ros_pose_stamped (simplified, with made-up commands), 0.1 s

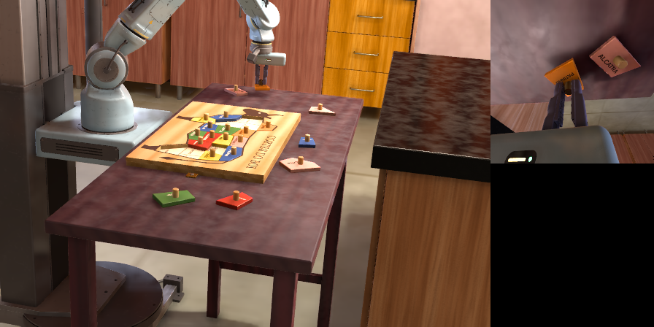R 418 347 46, 0 -1 -100, -99 -14 0, 11. Base. Camera 846 -1803 575, -20 92 -35, 97 23 5
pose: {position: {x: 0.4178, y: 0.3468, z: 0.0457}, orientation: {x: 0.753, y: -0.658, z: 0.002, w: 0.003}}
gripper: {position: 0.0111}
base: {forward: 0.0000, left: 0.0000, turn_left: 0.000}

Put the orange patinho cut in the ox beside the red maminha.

pose: {position: {x: 0.4177, y: 0.3349, z: 0.0759}, orientation: {x: 0.740, y: -0.672, z: 0.002, w: 0.003}}
gripper: {position: 0.0084}
